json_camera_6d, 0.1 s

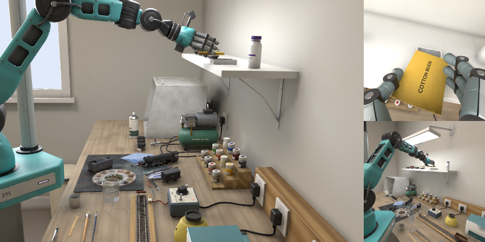R 96 -252 1201, 89 36 26, 27 2 -96, 56, tips 0 -38 122, 19 33 123, 0 33 123, -19 37 123. Camera 565, 3 -97 -24
{"arm": {"position": [0.096, -0.252, 1.201], "rotation": [0.356, -0.931, 0.077, 0.273, 0.024, -0.962], "gripper": 0.056, "thumb": [0.000, -0.038, 0.122], "index": [0.019, 0.033, 0.123], "middle": [0.000, 0.033, 0.123], "ring": [-0.019, 0.037, 0.123]}}

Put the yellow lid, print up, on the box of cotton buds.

{"arm": {"position": [0.105, -0.252, 1.202], "rotation": [0.306, -0.942, 0.141, 0.328, -0.035, -0.944], "gripper": 0.053, "thumb": [0.000, -0.035, 0.122], "index": [0.019, 0.033, 0.123], "middle": [0.000, 0.033, 0.123], "ring": [-0.019, 0.032, 0.123]}}
